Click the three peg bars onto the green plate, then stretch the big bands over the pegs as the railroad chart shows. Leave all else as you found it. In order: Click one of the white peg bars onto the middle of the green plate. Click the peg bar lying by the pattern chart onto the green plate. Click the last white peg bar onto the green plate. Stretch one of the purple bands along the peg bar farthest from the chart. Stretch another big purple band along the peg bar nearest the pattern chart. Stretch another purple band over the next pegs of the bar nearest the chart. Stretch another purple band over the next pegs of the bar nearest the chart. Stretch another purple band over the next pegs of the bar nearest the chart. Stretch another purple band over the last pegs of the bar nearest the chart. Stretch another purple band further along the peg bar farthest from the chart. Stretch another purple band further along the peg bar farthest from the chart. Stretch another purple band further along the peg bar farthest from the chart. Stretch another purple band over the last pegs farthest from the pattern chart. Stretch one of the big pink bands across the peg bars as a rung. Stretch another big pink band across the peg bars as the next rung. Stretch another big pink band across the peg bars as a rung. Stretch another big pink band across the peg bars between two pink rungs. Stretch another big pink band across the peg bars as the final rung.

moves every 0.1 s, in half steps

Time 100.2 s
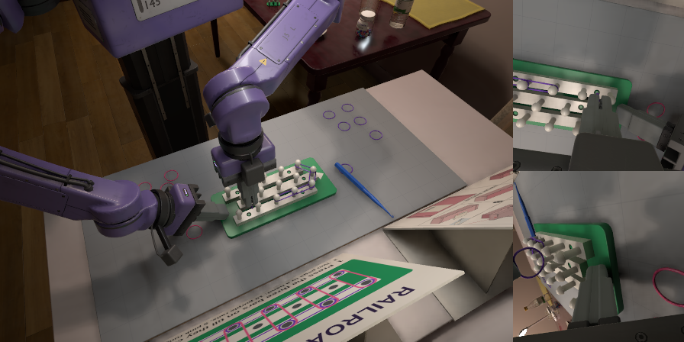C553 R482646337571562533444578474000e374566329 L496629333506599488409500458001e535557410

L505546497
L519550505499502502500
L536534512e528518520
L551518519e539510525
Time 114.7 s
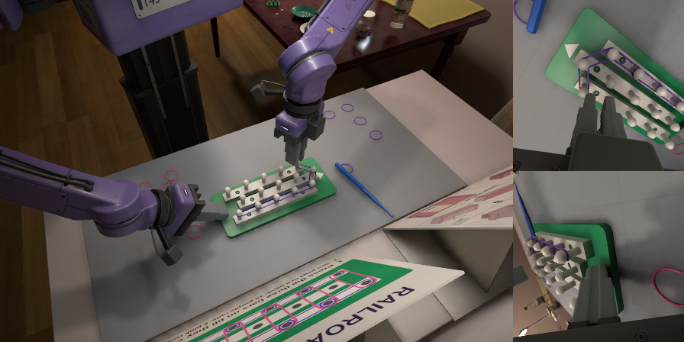C553 R482646337571562533444578474000e374566329 L520634364498600493440493420009e562554437

L567524617509452513500e551498614
L567522617510454511500e542500618
L567522617512454511500e533502620
L565522616512454511500e524506624
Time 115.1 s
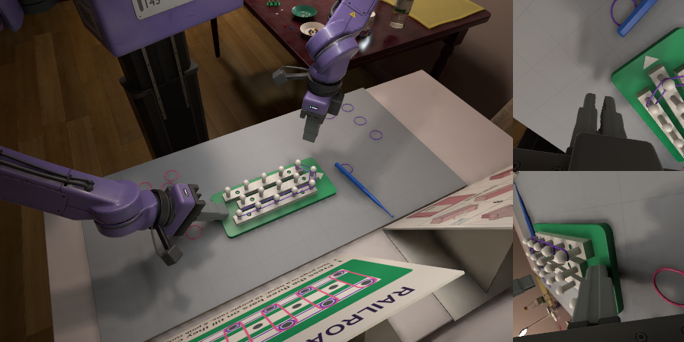C553 R482646337571562533444578474000e374566329 L531637383493600495464493407009e570554457

L563524614512454511500
L561524609510456509500
L555528597511460507500
L545534580511466507500
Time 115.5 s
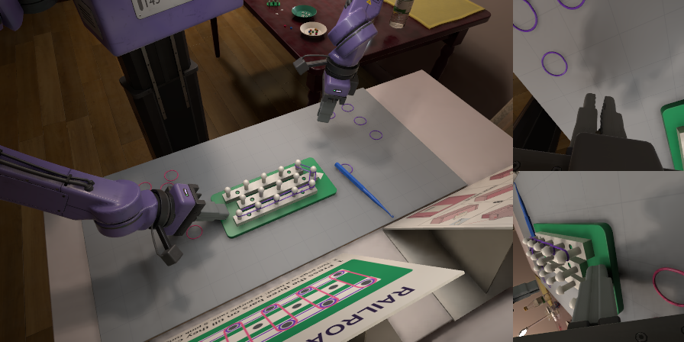C553 R482646337571562533443578473000e374566329 L541641402488599498489497401009e572555477

L533544556509476504500
L521550532505486503500
L511544513e498518506
L505534503e499516502
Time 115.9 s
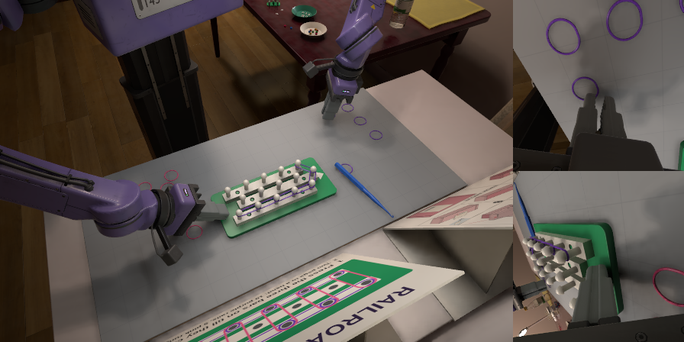C553 R482646337571562533444578473000e374566329 L545648410485599500500500400009e571557483

L502520499
hold
L501506498
hold
hold
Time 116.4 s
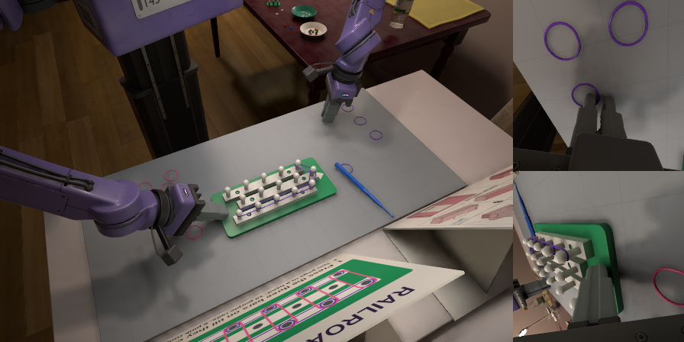C553 R482646337571562533444578473000e374566329 L545650410486599500500500400009e571558483

L501506498502500501497
hold
L501506496500500500497
hold
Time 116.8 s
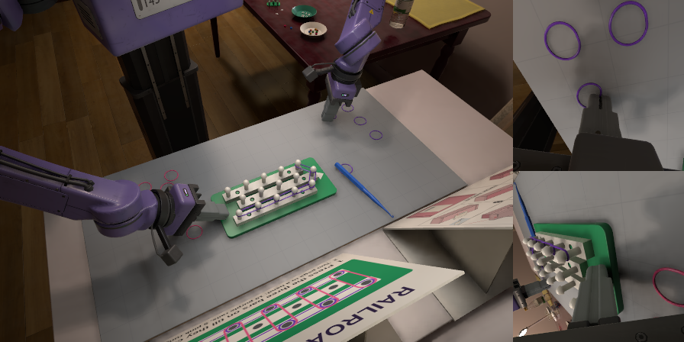C553 R482646337571562533444578473000e374566329 L545650410486599500500500400001e571558482

hold
hold
L502502499
L501488504501500502505
L501472511
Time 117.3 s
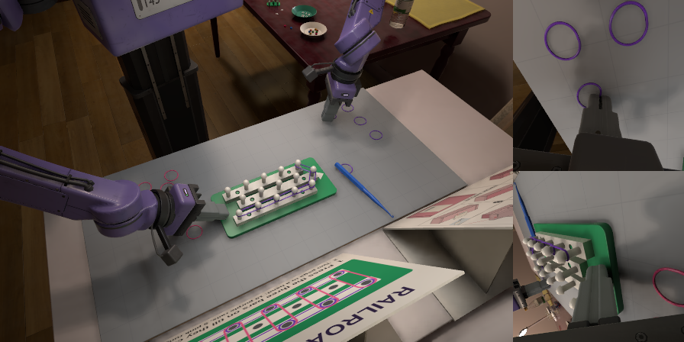C553 R482646337571562533444578474000e374566329 L545650410486599500500500400002e571558483

L501462521
L500460531
L502456542
L500448541500502500500
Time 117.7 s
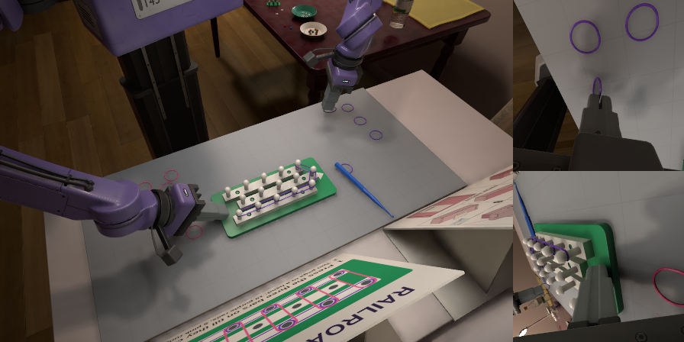C553 R482646337571562533444578474000e374566329 L545643415486599500500500400002e570555490

L487444511501514498500
L471444470501530498500
L457450433501542498500e520484423
L451456417501546498500
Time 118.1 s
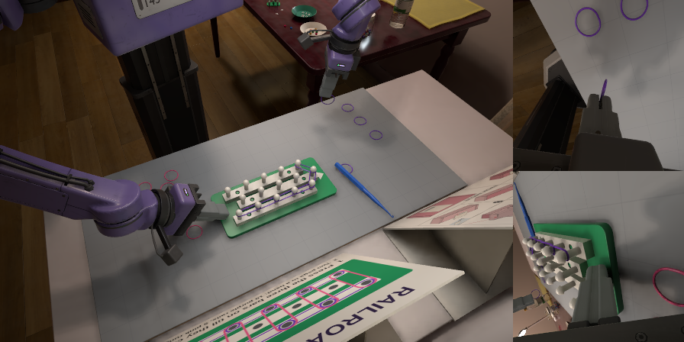C553 R482646337571562533443578473000e374566329 L541633414487599501487500401002e570552489

L448464414501546498500
L447474412501546498500
L445486409500546500500e499490378
L446496407500546500500e491500382
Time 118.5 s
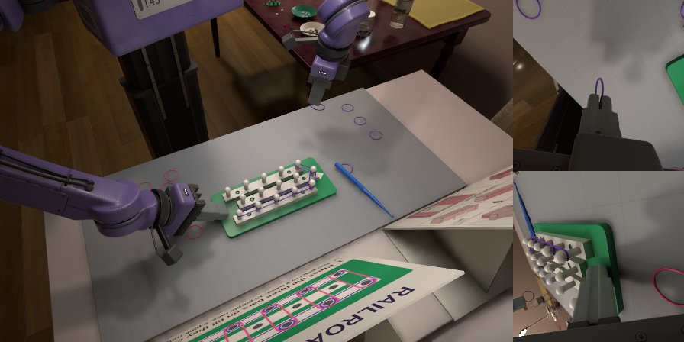C553 R482646337571562533444578473000e374566329 L532628400489599505461501408002e572549469

L446502407500546500500e484508386
L445504409500546500500
L444504407499546502500
L443506409499548502500e462514393
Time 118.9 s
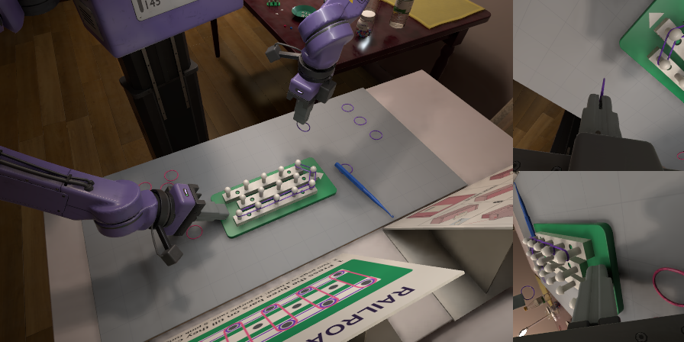C553 R482646337571562533444578473000e374566329 L523628385491599509438501422002e568550449

L444508407499548502500e452520397
L445508409499546502500e449522402
L448508412499544502500e443522409
L451506417501542502500e444520421
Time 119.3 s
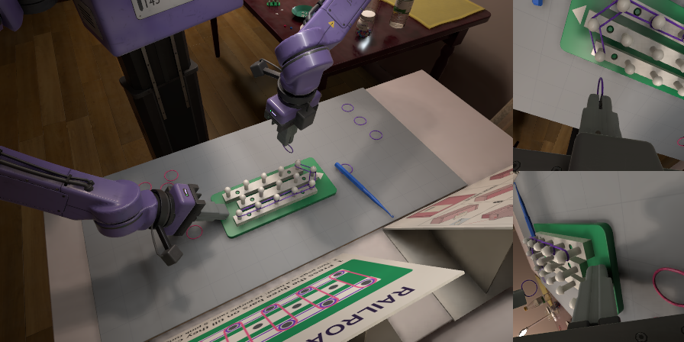C553 R482646337571562533444578473000e374566329 L513629370493599512419501441002e560553432

L460506430499534502500e447518433
L470506447500526500500e459514452
L486504467500514500500
hold
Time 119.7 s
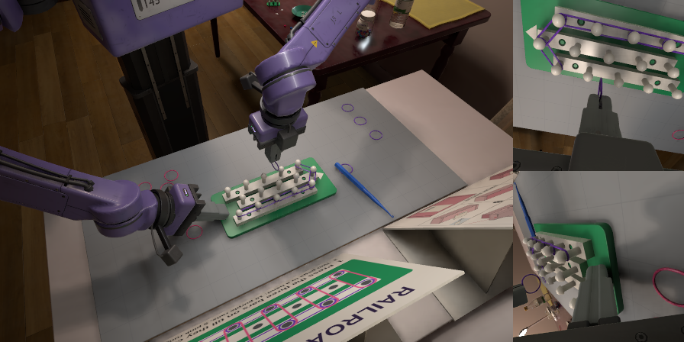C553 R482646337571562533444578474000e374566329 L507630360494599513410501456002e552556423

L502502492
hold
hold
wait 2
L501524498499502502500
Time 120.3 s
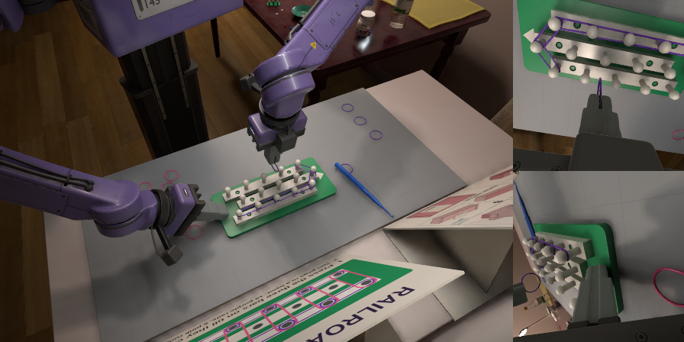C553 R482646337571562533444578474000e374566329 L507630359494599513410501457002e551556422

L504544501
L518548509
L535534515e519522523
L549518519
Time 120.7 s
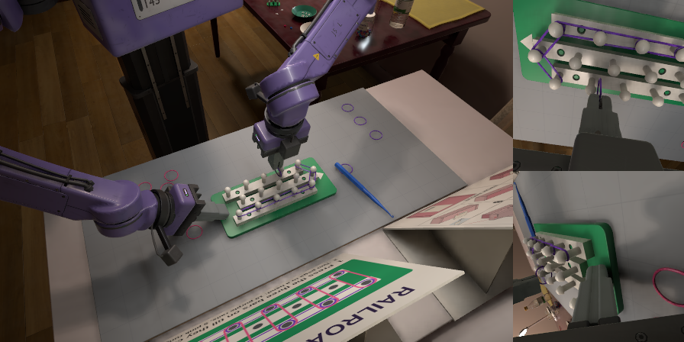C553 R482646337571562533444578474000e374566329 L510636361494599513409500458002e553559424

L553510520
L555504520
L557502521
L558500523e529498539
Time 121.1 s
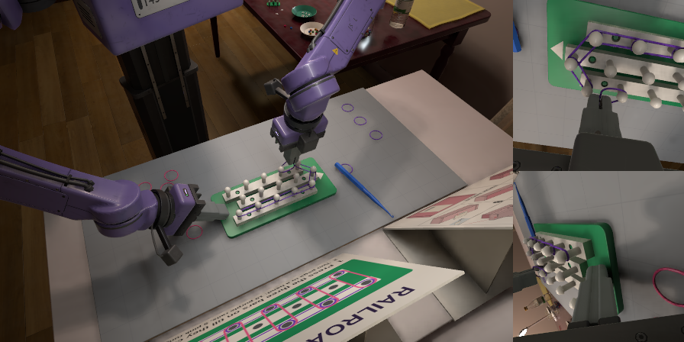C553 R482646337571562533444578474000e374566329 L519637365494599513409500458002e557559430

L558500523500500500500e527498538
L545504518e521506532
L532510511e511506520
L518522501
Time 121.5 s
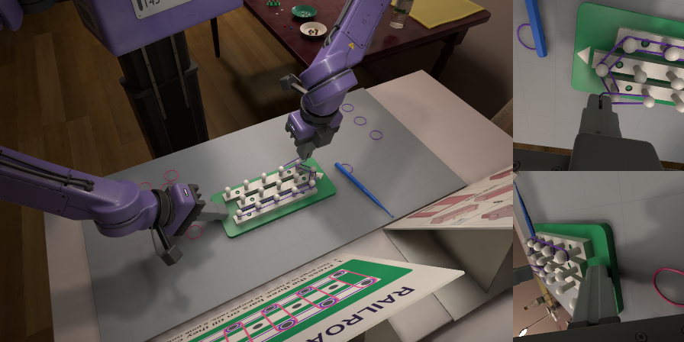C553 R482646337571562533444578474000e374566329 L525637368493599512409499458002e561560435

L512532493
L505536497
L500532508
L492518523501500498500
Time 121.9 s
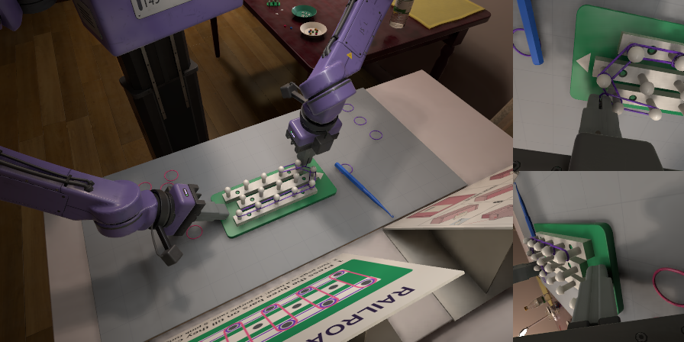C553 R482646337571562533444578474000e374566329 L525642369493599512409499458002e561562435

L484504529
L471498515e501500502
L463498499
L469500492
